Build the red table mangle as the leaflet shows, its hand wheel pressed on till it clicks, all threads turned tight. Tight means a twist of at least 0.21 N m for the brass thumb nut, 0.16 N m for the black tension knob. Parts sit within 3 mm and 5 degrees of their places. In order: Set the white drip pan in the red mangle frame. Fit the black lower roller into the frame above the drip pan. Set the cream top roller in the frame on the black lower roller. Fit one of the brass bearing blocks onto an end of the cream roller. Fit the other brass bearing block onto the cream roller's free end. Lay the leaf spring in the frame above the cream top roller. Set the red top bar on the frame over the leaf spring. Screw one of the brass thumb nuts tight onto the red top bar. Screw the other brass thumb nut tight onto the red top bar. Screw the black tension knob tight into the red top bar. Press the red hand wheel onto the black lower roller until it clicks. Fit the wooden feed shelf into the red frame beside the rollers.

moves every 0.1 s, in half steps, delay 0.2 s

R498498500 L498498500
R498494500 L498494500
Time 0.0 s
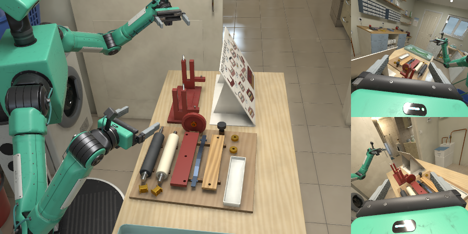C536 R466661473558516580579511440110e377726427 L491655628530507405405491470110e402706700

R498482500e502484500 L498482500e502486498
R496468501e500468500 L496468501e500470498
R496454501e500456500 L496454501e502456500
R496446501e505450495 L496446503e504452499
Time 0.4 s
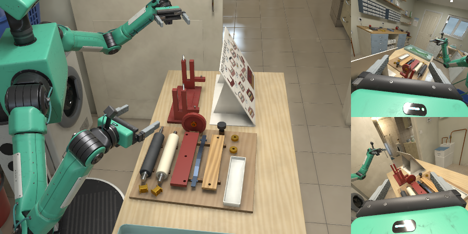C536 R466659473558516580579511440110e377725427 L492653628530507405405491470110e402705700

R498444500e505448493 L498444502e506450499
R498452500e502454498 L498454500e504456499
R498454500e502456500 L498456500e502458498
R498454500e502456500 L498454500e502456498
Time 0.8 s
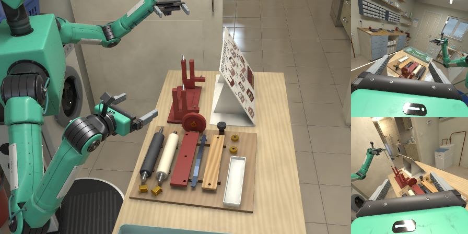C536 R466648473558516580579511440110e378715426 L491642628530507405405491470110e403695700

R498454500e502454500 L496454501e502456500
R496458501e500456500 L496458501e500458498
R496456503e500456500 L498456500e502458498
R498460502e498460502 L498460500e502460498
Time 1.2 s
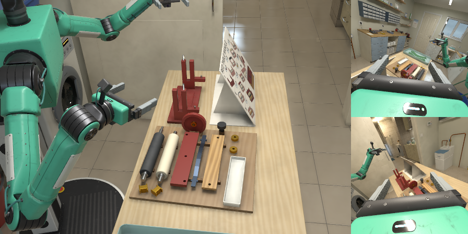C536 R466639473558516580579511440110e378706426 L491633628530507405405491470110e403686700

R498470500e497468507 L498470500e498466498
Re497484505
hold
hold
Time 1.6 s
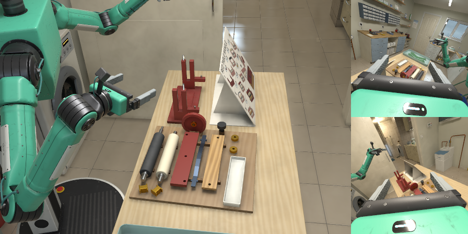C536 R466632473558516580579511440110e377698427 L492626628530507405405491470110e402678700

hold
hold
hold
B501494497
B501483491
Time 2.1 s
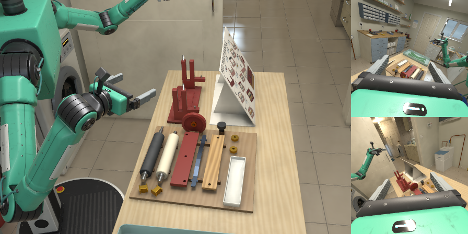C536 R466632473558516580579511440110e377698427 L492626628530507405405491470110e402677700

B502471484
B503460477
B504450472
L497498496 B504441467
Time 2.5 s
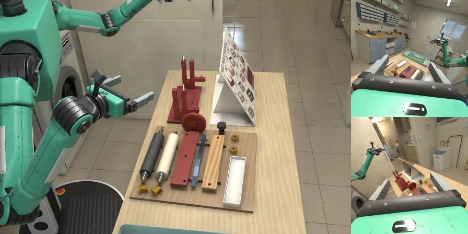C536 R465631466560516578578511438110e375698420 L494626620527506404404491472110e407677692

B504436464
B504433462
B504432462
B504433463
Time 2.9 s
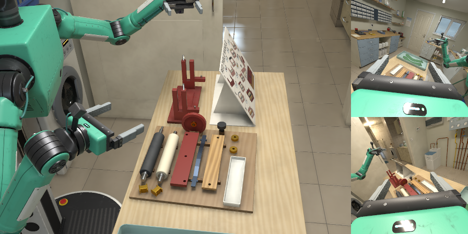C536 R460632431567516572572511431110e367698395 L504626581518506402402491481110e423677663

B504438465
B504444468
B504452473
B503462479
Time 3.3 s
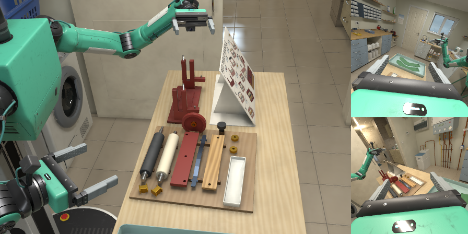C536 R450632391574515565564511424110e354698366 L510626536508507401401491492110e438677627

B502475485
B501486492
hold
hold
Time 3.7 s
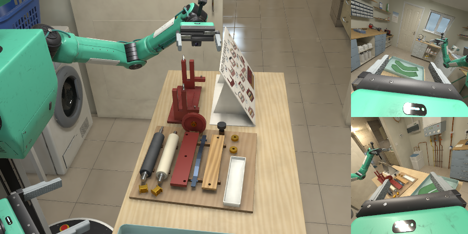C536 R442632367578515560559511420110e344697349 L511626509501507400400491498110e445677604

hold
hold
hold
hold
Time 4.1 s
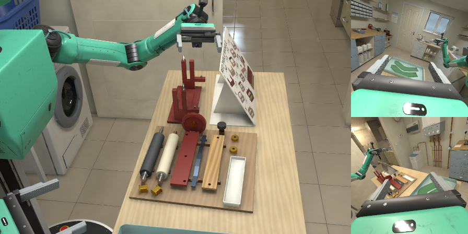C536 R442632368579516560559511420110e344697348 L511626509501506400400491499110e446677602

hold
hold
hold
L500502498500500502500
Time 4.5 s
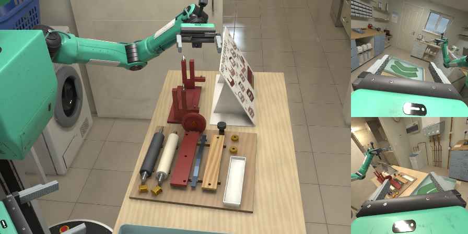C536 R442632367579516560559511420110e344698348 L511626508501507400400491499110e446677602

L501508492503500508500
L504516485504500514500
L509526476507502521500e513500482
L511538468510502529500e518500475
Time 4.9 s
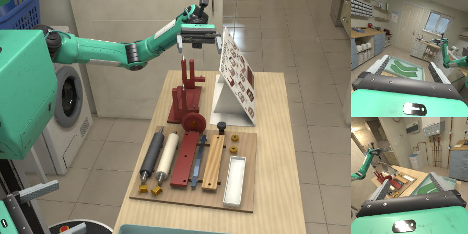C536 R442632367579516560559511420110e344698348 L511627507501508400401487498110e447677602

L514548457516500536500e522498470
L515556451519500544500e523496468
L512564446522498549500e529494463
L511576442526496553500e528492461
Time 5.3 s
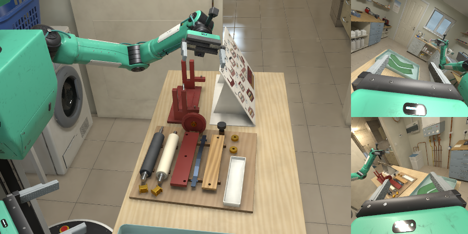C536 R442632367579516560559511420110e344697348 L514635500498515401405469498110e449677598

L511582438531494556500e532488457
L508588434535492559500e535484450
L506594434542486560500e535482448
L502600437548482559500e536478444
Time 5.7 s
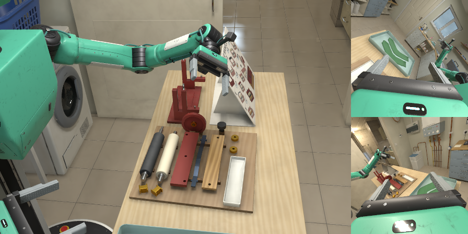C536 R442632367579516560559511420110e344697348 L517650488491530405423437487110e455675590

L499602441552478559500
L498604448555472556500
L500604458559466552500
L499600470562460547500
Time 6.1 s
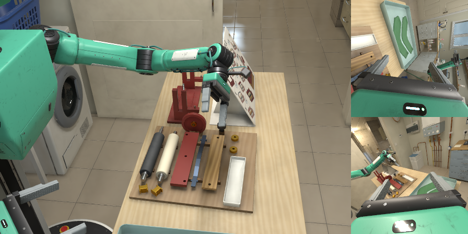C536 R442632367579516560559511420110e344698348 L518671474482554418460420456110e462671579

L501596482565456541500
L507588493568452532500
L513578504566448524500e525456436
L517566516565444516500
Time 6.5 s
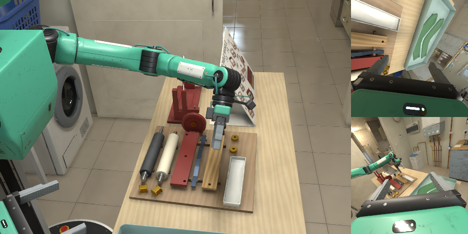C536 R442632367579516560559511420110e344698348 L519693466478578442504441419110e469665566

L522554525564442506500
L525542533561442499500e513460441
L530528536555442492500e512460444
L534514539552444486500e506462446
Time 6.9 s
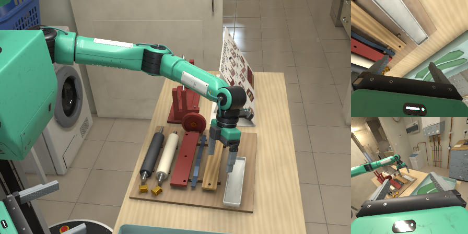C536 R442632367579516560559511420110e344698348 L523708468482595476544486411110e473657554

L537504541548446481500e506468445
L537494541541450478500e505468451
L534488537535456474500e504470457
L531482534531462475500e500474460
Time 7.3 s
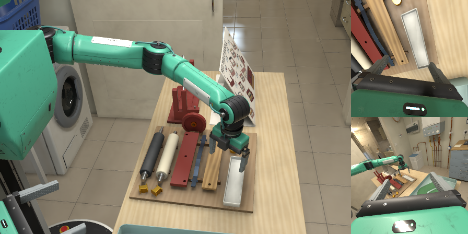C536 R442632367579516560559511420110e344698348 L530713475494599509576510436110e475649543

L527480530525466476500e499480468
L522480525519472479500e498484474
L517482522516480483500e497488478
L512484514510486488500e498490476
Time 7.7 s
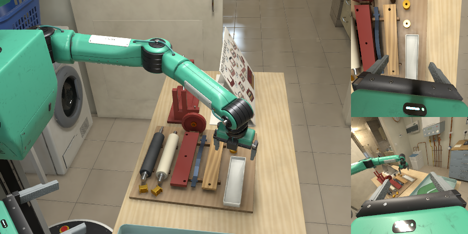C536 R442632367579516560559511420110e344698348 L537710482505595531593507464110e475643537

L505490509507492493500
hold
L499498504
hold
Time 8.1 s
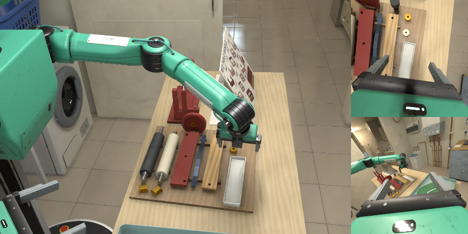C536 R442632367579516560559511420110e344697349 L540707485509591539597501475110e475641534

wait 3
L496498503
L494496503
hold
hold
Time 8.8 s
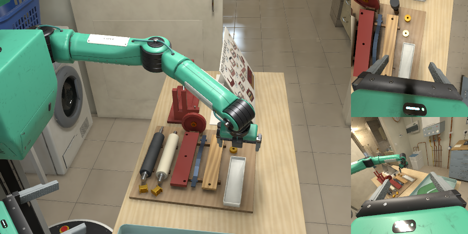C536 R442632367579516560559511420110e344697349 L540707485510591540597501475110e475641534

hold
L497512507500498498490
L497528509500498498471
L498544512
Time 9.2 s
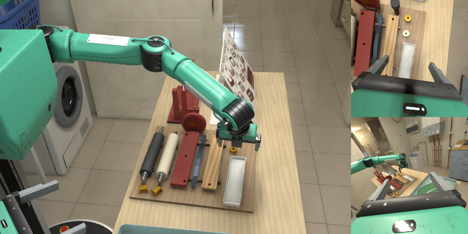C536 R442632367579516560559511420110e344697349 L540707485510591540597501475110e475640534

L498552512498500500490
L498546510
L497536509498500500495
L497522507
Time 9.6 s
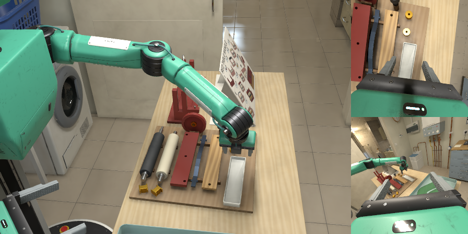C536 R442632367579516560559511420110e344697349 L540717487509591539597500476071e475645535

L497516507
L497510507
L499506504
L498502502
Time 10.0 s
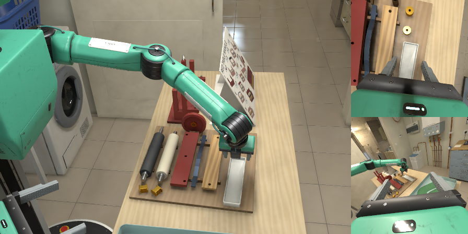C536 R442632367579516560559511420110e344697349 L540722488509592539597500476066e474648535

L498500502500500498497
hold
hold
hold
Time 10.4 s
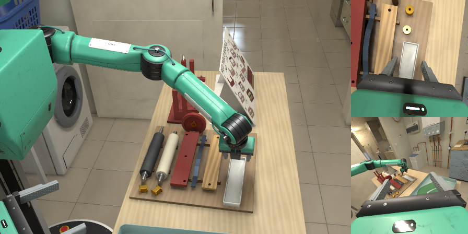C536 R442632367579516560559511420110e344697349 L540723488510592539597499476063e474649535

hold
L496514503
L496534503500500502500
L496554501
L498560500
L496550501
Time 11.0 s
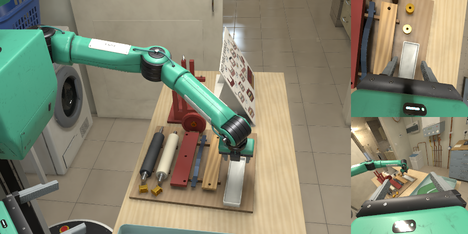C536 R442632367579516560559511420110e344697349 L540726488509592539597500476063e474651534

L498532502
L498514502
hold
hold
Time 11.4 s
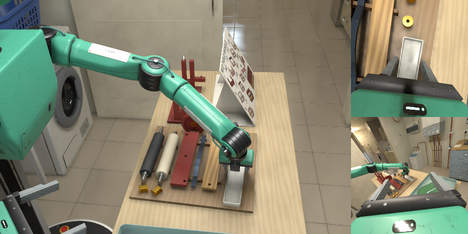C536 R442632367579516560559511420110e344697349 L540737488509592539597501476063e471657529

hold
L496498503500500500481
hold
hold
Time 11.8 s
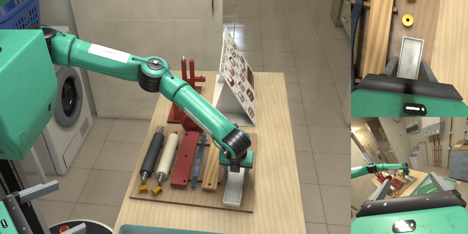C536 R442632367579516560559511420110e344697349 L540737488509592539597500476063e471657529

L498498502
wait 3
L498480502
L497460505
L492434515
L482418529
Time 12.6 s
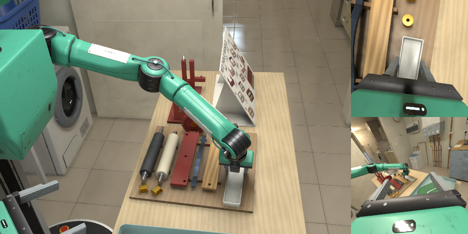C536 R442632367579516560559511420110e344697349 L540736488509592539597501476055e472657529

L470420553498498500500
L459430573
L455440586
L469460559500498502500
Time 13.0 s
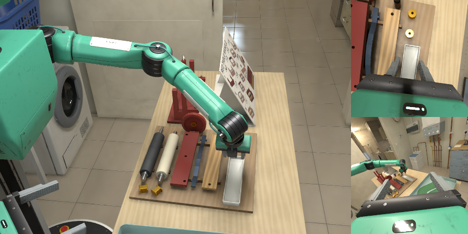C536 R442632367579516560559511420110e344697349 L537722493510592539597500476044e475648544

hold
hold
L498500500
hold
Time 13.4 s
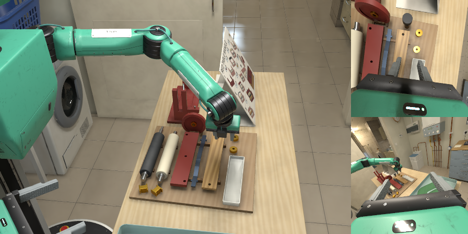C536 R442632367579516560559511420110e344697349 L531713505510592539597500477044e475642560

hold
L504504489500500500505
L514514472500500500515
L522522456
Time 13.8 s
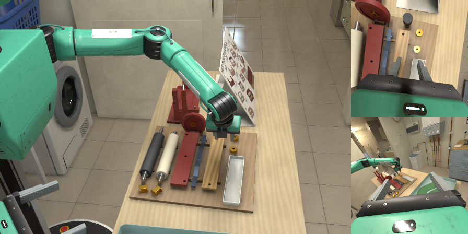C536 R442632367579516560559511420110e344697349 L531713505509592539597500477044e475642560

L525524452500500500505
L522522456
L517518465500500498500
L512512476
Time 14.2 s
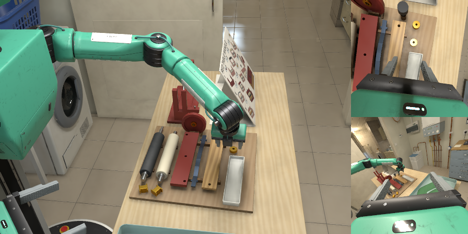C536 R442632367579516560559511420110e344697349 L535718497508592539597501477064e475645548

L507508483
L506506489
R498498502 L505504491
L503502495
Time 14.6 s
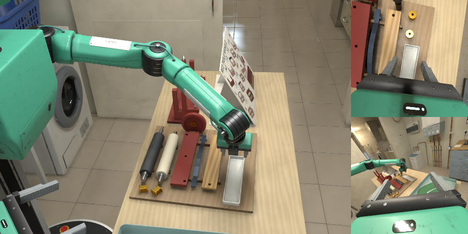C536 R442632367579516560559511420110e344697349 L538721490509592539597500477064e474648537

L501500496
hold
hold
hold
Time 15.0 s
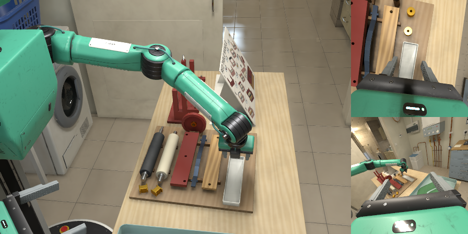C536 R442632367579516560559511420110e344697349 L539722488509592539597500477064e474649535

hold
hold
L499498504
hold
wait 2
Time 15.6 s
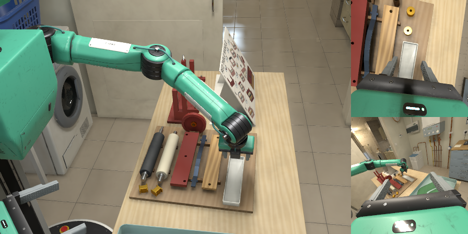C536 R442632367579516560559511420110e344697349 L540722489509592539597500477064e474649535

L496516503
L495536505
L495554505
L497560505
L496552503
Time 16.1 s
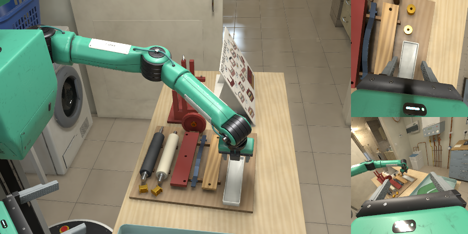C536 R442632367579516560559511420110e344697349 L539726489509592539597500477064e474651535

L496534503
L498514502
hold
hold
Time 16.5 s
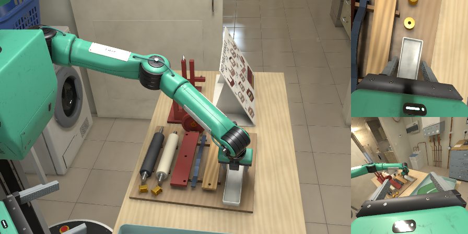C536 R442632367579516560559511420110e344697349 L539736489509592539597500477064e472657531

L496498503500500500480
hold
hold
hold
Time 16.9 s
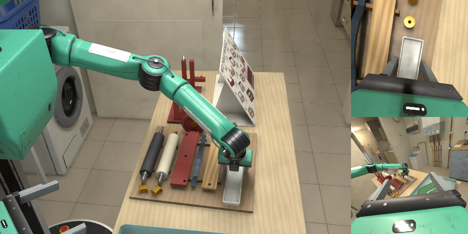C536 R442632367579516560559511420110e344697349 L539737489509592539597500477055e472657531

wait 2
L498482502
L497460505
L492434513
L484418529
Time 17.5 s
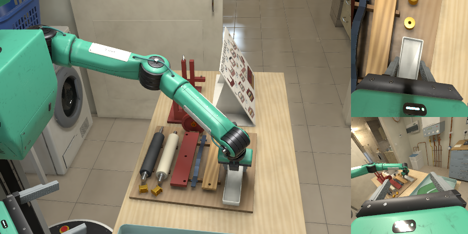C536 R442632367579516560559511420110e344697349 L539735489509592539597500477055e472657532

L472418553
L461428575
L456438586
L455442586500498502500
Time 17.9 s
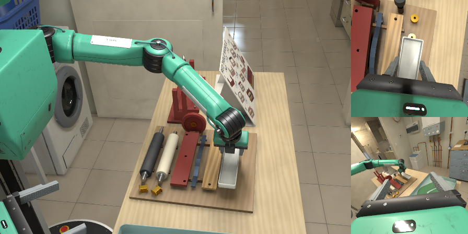C536 R442632367579516560559511420110e344697349 L535720497510591539597500477055e475648545

L453442586500496502500
L453442586
L453442588
L453442588
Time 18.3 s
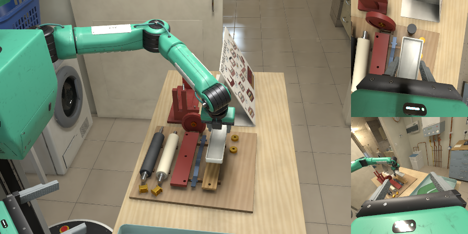C536 R442632367579516560559511420110e344697349 L526708514509591539598500478055e474640568

L453442590
L455444590500498502500
Re500498498 L457450592e454470584
L460454595e448474585
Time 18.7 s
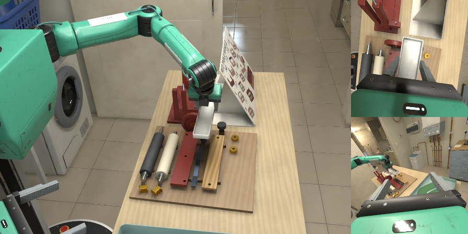C536 R442632367579516560559511420110e344697349 L516696532509591539598500478055e467633589

L461460599498498500500e442480584
L463466603
L470474606500498502500
L474482607
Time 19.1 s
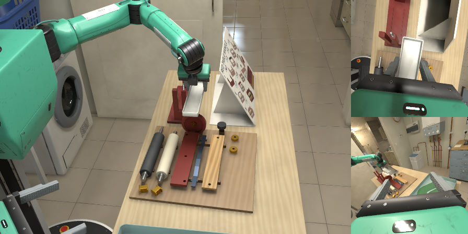C536 R442632367579516560559511420110e344697349 L508687552509592539598499479055e456628607

L478490609500498500500
L480494610
L482502610500498500500
L486506609e436504544
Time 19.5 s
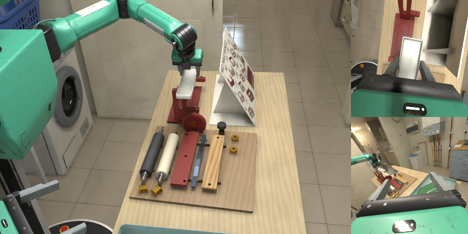C536 R442632367579516560559511420110e344697348 L504684575508592539598500480055e441628623

L489510611e435500540
L490510607500498500500
L491510597
L490510582
